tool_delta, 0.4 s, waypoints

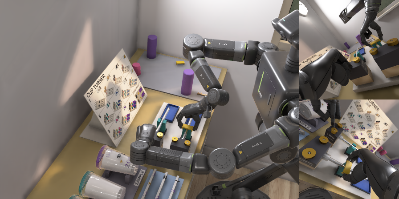R 236 1128 1200, 0 100 -2, -93 1 36, 43, tips 15 17 124, 24 75 125, 6 76 125, -10 43 56, -22 42 51. L 70 1113 1106, 13 84 53, -13 55 -83, 0, tips 21 -44 80, 17 -51 125, 6 -43 75, -10 -40 67, -22 -39 60. Base. Camera 2029, 3 63 77, 100 -6 0

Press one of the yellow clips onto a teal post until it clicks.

R499500509500500500485t504542485i498478494m500480493r500500500l501499500 L501508512498501499500t500500500i500502499m500500501r500500501l500500501 B500500500
